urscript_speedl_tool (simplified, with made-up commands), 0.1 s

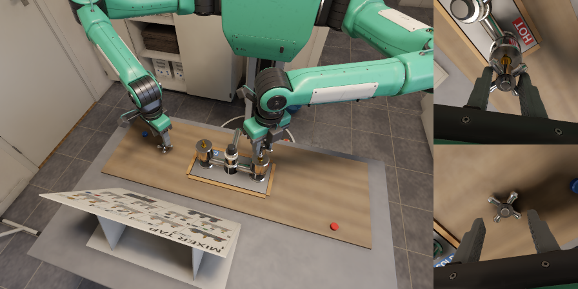R -222 652 520, -1 100 0, -72 -1 69, 54. L 105 555 397, 0 100 0, 88 0 47, 32. Base. Camera 730, -4 80 59, 100 4 0

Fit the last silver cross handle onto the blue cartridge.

right: speedl(in_tool([-0.001, 0.000, 0.035, 0.00, 0.00, 0.00]), a=5)
right: rq_move(131)
left: speedl(in_tool([0.003, -0.001, 0.021, 0.00, 0.00, 0.00]), a=5)
left: rq_move(203)
set_base([0.000, 0.000, 0.00])
